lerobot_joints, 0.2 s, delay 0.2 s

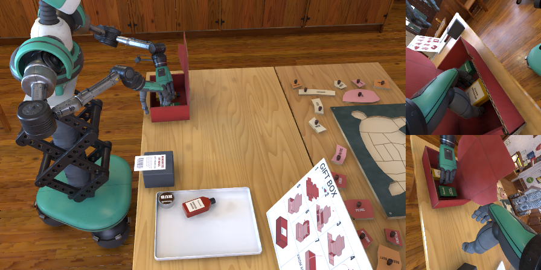R joints 38 88 -29 134 76 -57 6, 425 -249 977, 11 -14 -98, 77 64 0, 66, tips 15 6 125, 21 87 126, 4 87 125, -12 88 121, -27 87 110. L joints 43 35 -49 102 69 -67 -49, 466 41 820, 17 0 -99, 1 100 0, 62, tips 15 -8 125, 21 -85 125, 4 -85 126, -12 -85 121, -28 -95 107. Torso joints 247. Base. Camera 481 -1462 1892, 8 74 -66, 99 -11 -1
{"right_j1.pos": 38.3, "right_j2.pos": 87.8, "right_j3.pos": -29.3, "right_j4.pos": 134.2, "right_j5.pos": 76.3, "right_j6.pos": -56.8, "right_j7.pos": 5.7, "right_grip.pos": 69, "right_thumb_x.pos": 15.2, "right_thumb_y.pos": 6.2, "right_thumb_z.pos": 124.8, "right_index_x.pos": 21.1, "right_index_y.pos": 87.4, "right_index_z.pos": 125.5, "right_middle_x.pos": 3.6, "right_middle_y.pos": 87.4, "right_middle_z.pos": 125.3, "right_ring_x.pos": -12.2, "right_ring_y.pos": 87.8, "right_ring_z.pos": 121.4, "right_little_x.pos": -27.1, "right_little_y.pos": 87.3, "right_little_z.pos": 109.7, "left_j1.pos": 43.5, "left_j2.pos": 35.0, "left_j3.pos": -48.9, "left_j4.pos": 102.1, "left_j5.pos": 69.4, "left_j6.pos": -67.5, "left_j7.pos": -48.5, "left_grip.pos": 64, "left_thumb_x.pos": 15.2, "left_thumb_y.pos": -8.1, "left_thumb_z.pos": 124.7, "left_index_x.pos": 20.8, "left_index_y.pos": -84.7, "left_index_z.pos": 125.5, "left_middle_x.pos": 3.9, "left_middle_y.pos": -85.0, "left_middle_z.pos": 125.7, "left_ring_x.pos": -12.3, "left_ring_y.pos": -84.6, "left_ring_z.pos": 121.4, "left_little_x.pos": -27.9, "left_little_y.pos": -95.0, "left_little_z.pos": 107.0, "t1.pos": 246.8, "forward.pos": 0.0, "left.pos": 0.0, "turn_left.pos": 0.0}

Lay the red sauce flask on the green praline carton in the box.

{"right_j1.pos": 38.2, "right_j2.pos": 87.9, "right_j3.pos": -29.3, "right_j4.pos": 134.2, "right_j5.pos": 76.3, "right_j6.pos": -56.8, "right_j7.pos": 5.7, "right_grip.pos": 69, "right_thumb_x.pos": 15.0, "right_thumb_y.pos": 6.4, "right_thumb_z.pos": 124.8, "right_index_x.pos": 21.1, "right_index_y.pos": 87.9, "right_index_z.pos": 125.5, "right_middle_x.pos": 3.7, "right_middle_y.pos": 87.6, "right_middle_z.pos": 125.4, "right_ring_x.pos": -12.2, "right_ring_y.pos": 88.0, "right_ring_z.pos": 121.4, "right_little_x.pos": -27.7, "right_little_y.pos": 89.8, "right_little_z.pos": 108.9, "left_j1.pos": 45.7, "left_j2.pos": 35.4, "left_j3.pos": -47.7, "left_j4.pos": 104.5, "left_j5.pos": 70.6, "left_j6.pos": -70.6, "left_j7.pos": -46.0, "left_grip.pos": 66, "left_thumb_x.pos": 15.3, "left_thumb_y.pos": -8.1, "left_thumb_z.pos": 124.7, "left_index_x.pos": 20.7, "left_index_y.pos": -85.4, "left_index_z.pos": 125.5, "left_middle_x.pos": 4.0, "left_middle_y.pos": -85.8, "left_middle_z.pos": 125.7, "left_ring_x.pos": -12.2, "left_ring_y.pos": -85.3, "left_ring_z.pos": 121.3, "left_little_x.pos": -27.6, "left_little_y.pos": -88.6, "left_little_z.pos": 109.2, "t1.pos": 246.8, "forward.pos": 0.0, "left.pos": 0.1, "turn_left.pos": 0.0}
